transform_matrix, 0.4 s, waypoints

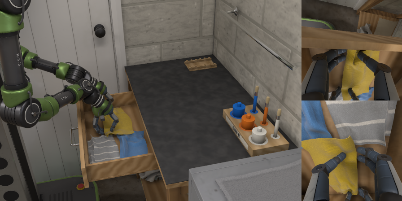R 326 -5 707, 3 0 -100, -100 4 -3, 27, tips 0 -23 145, 12 21 146, -12 21 147. L 334 162 710, 17 0 -99, 99 2 17, 27, tips 0 23 146, 12 -21 147, -12 -21 147. Base. Camera 278 -1309 1649, 17 83 -53, 97 -22 -5
right matrix: -0.041 -0.999 0.032 0.326 -0.999 0.041 -0.002 -0.005 0.001 -0.032 -0.999 0.707; gripper: 0.027; thumb: 0.000 -0.023 0.145; index: 0.012 0.021 0.146; middle: -0.012 0.021 0.147
left matrix: -0.024 0.985 0.171 0.334 1.000 0.024 -0.001 0.162 -0.005 0.171 -0.985 0.710; gripper: 0.027; thumb: 0.000 0.023 0.146; index: 0.012 -0.021 0.147; middle: -0.012 -0.021 0.147
base: 0.000 0.000 0.000

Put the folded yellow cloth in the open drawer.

right matrix: -0.041 -0.999 0.032 0.325 -0.999 0.041 -0.002 -0.005 0.001 -0.032 -0.999 0.704; index: 0.012 0.021 0.147
left matrix: -0.024 0.985 0.170 0.333 1.000 0.025 -0.001 0.157 -0.005 0.170 -0.985 0.709; index: 0.012 -0.022 0.147
